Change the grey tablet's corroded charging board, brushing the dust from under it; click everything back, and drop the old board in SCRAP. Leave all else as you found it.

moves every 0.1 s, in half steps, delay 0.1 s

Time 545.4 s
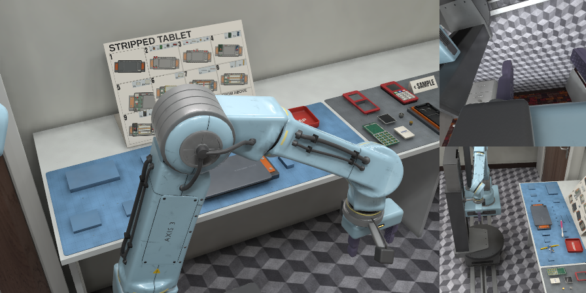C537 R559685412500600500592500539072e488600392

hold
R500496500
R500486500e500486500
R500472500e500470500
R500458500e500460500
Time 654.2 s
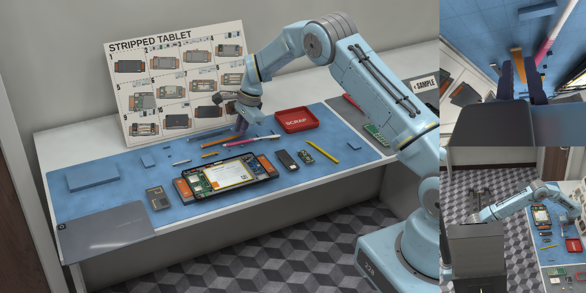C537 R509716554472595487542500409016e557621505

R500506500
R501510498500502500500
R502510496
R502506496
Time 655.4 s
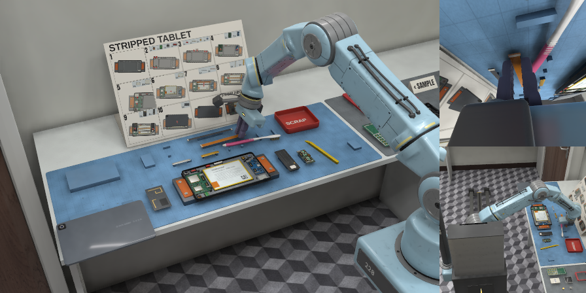C537 R509718554471595487541500409011e557621505

hold
hold
R500488500
R500474496
R502460471
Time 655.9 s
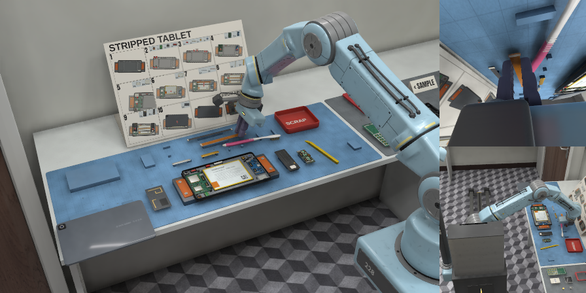C537 R509716554471595487541500409011e557621505

R504456441500502500500
R504468412
R505490392
R504500385498502499500e506442451
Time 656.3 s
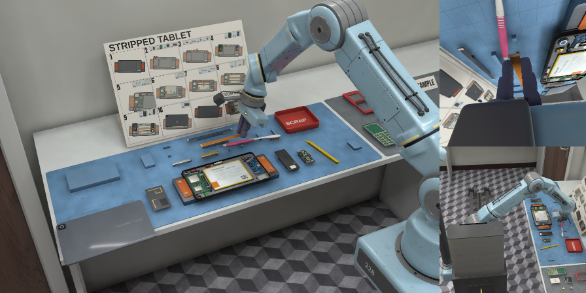C537 R510709539471595488540500408011e558608497

R505502387e506452455
R505516410500502500500e500474470
R503528438e496494491
R502524471e496504503
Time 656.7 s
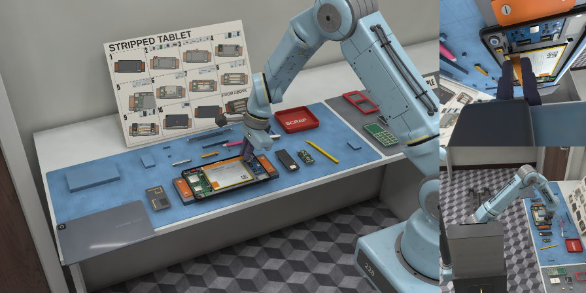C537 R511713516471595488539500408011e559598487

R500512491e498506504
Re499504502
hold
hold
hold
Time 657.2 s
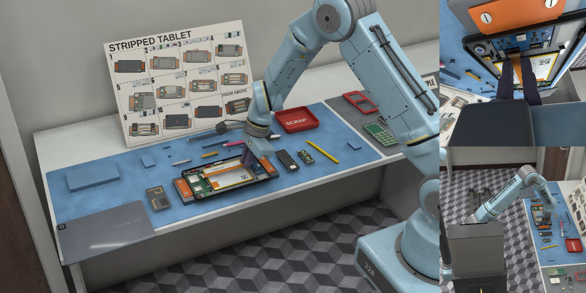C537 R512714515471595488539500408011e559599488

R499502502
R499506502
R499506502
R499506502
R500510500498500499500
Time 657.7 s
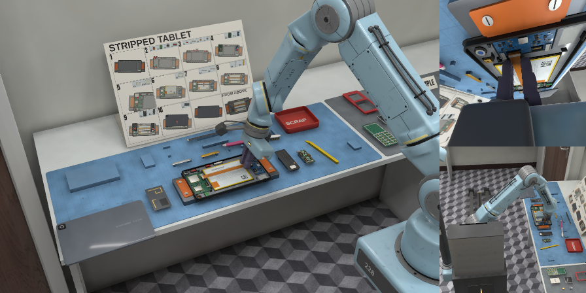C537 R511715515471595488539500408011e558600488

R500514500
R500514500
hold
R500506500
R500500500
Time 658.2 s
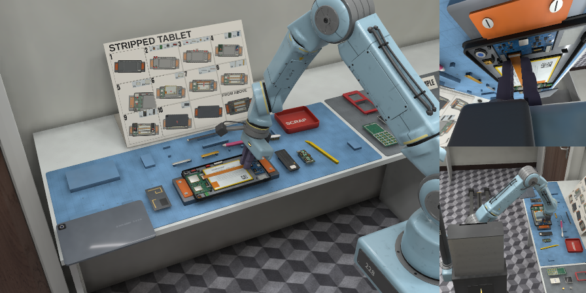C537 R511716515471595487539499408011e558600489

R500498500
hold
hold
hold
R500500500502500501510
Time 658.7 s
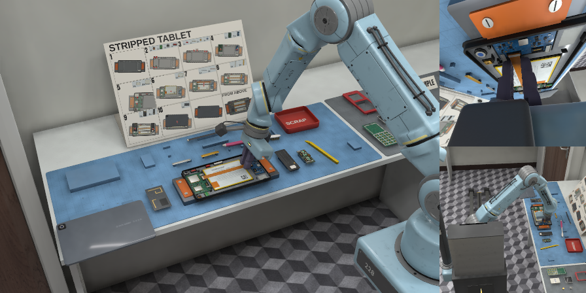C537 R512715515472595487539499408011e558600488

R500500500502500501505
hold
hold
hold
R499498502
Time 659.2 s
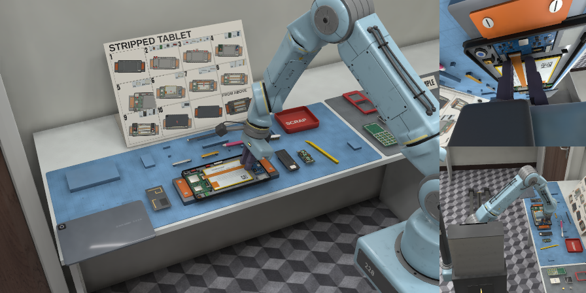C537 R512715515471595488539500408016e558600488

R498496504
hold
hold
hold
R497476514500500500496
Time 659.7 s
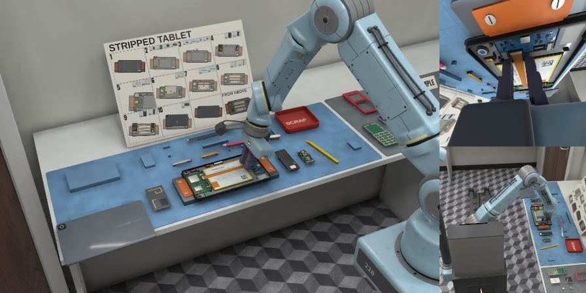C537 R511715515471595488539500408016e558600488

R491456534
R482468568
R474492600e490546540
R472502617
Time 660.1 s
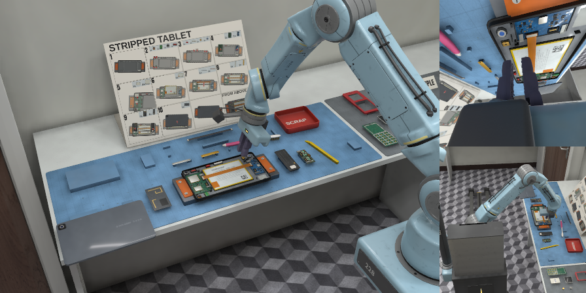C537 R508709526471595488539500408012e557603490

R474500617
R474502609
R474504601
R480518580
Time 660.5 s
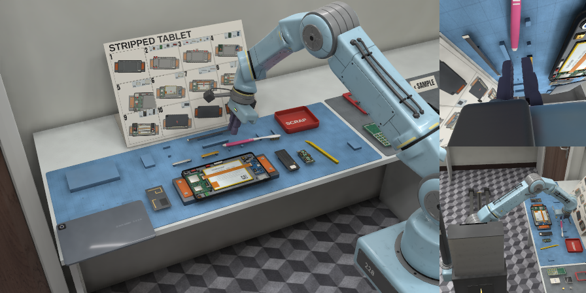C537 R502709551472595487539499408012e554619501

R486542552
R493544526
R497524510
R499506502
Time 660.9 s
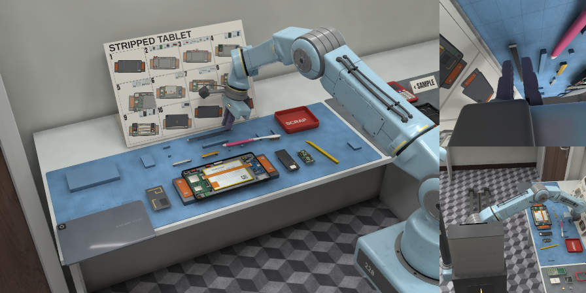C537 R500716561472595487539499408012e552630506

hold
hold
hold
R501502498
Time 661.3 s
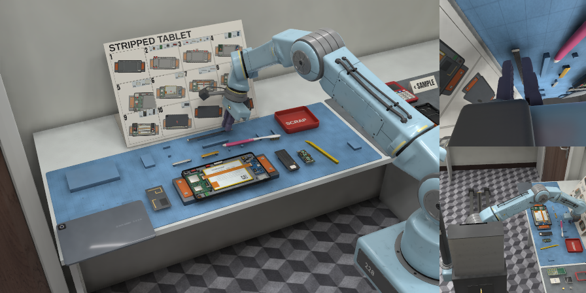C537 R500716561471595488539500408012e552631506

R501506498500502500500
R499508497
R499508497500502500500
R502506496
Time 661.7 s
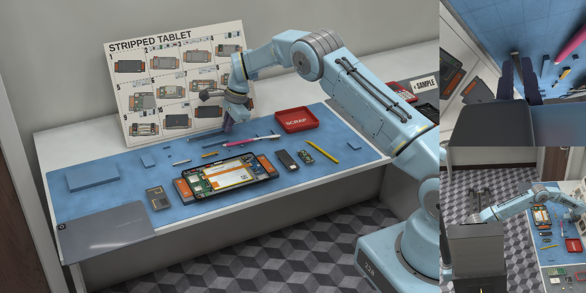C537 R500718560471595488537500407012e552631506

hold
R501500498
hold
R500500500500500500495
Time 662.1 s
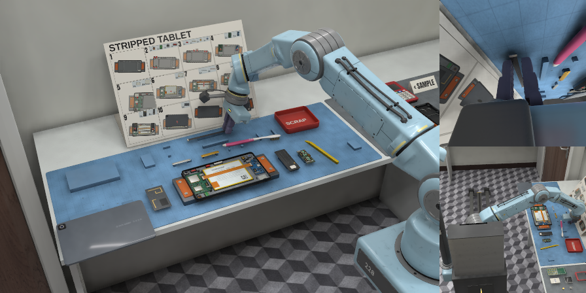C537 R500718560471595488537500407012e552630506

hold
hold
hold
R500500500500500500497
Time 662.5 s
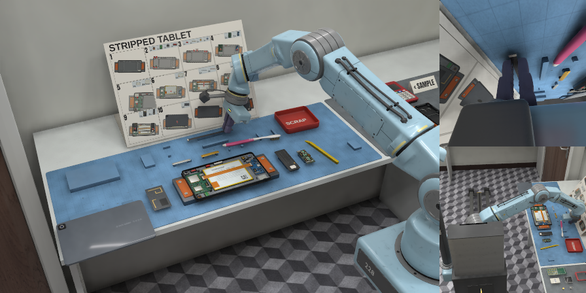C537 R500718560471595488537500407007e552630506

hold
hold
R500494500
R501484498
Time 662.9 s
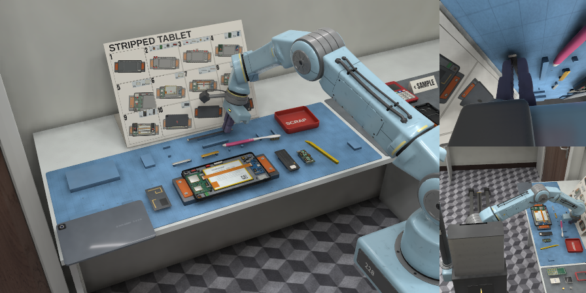C537 R500718560471595488537500407007e552630506

R503462490
R506446476
R513462446
R521486418
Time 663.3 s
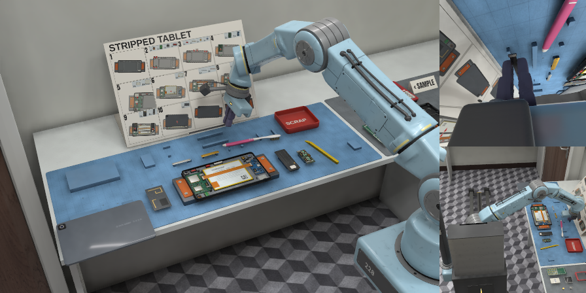C537 R502709554471595489537500407007e553619501

R526496403e519424460
R528498400
R527498397500498500500
R526500396
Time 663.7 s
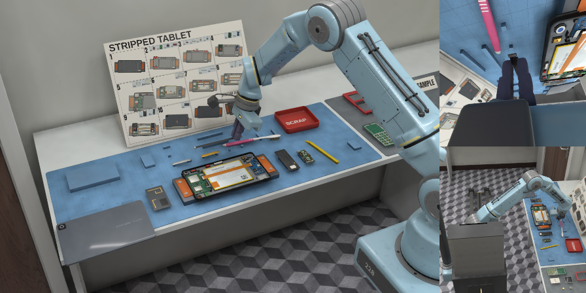C537 R508709532471595489538501407007e557604492

R527500397
R527502401
R522514421
R514528448
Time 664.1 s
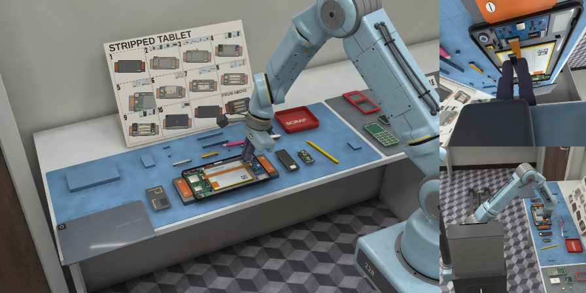C537 R513709513471595489538501408007e560596485

R506526476
R502512492
hold
hold
